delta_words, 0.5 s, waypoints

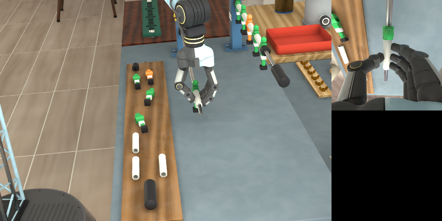R 41 748 1463, 0 100 0, 100 0 4, 12, tips 0 -18 174, 30 17 178, 0 18 177, -30 18 178. Camera 873, -4 48 88, 100 8 0

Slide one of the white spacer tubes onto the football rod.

R left 11 away 211 tipaway 0 close 12t500537478i500476489m500476489r500475489
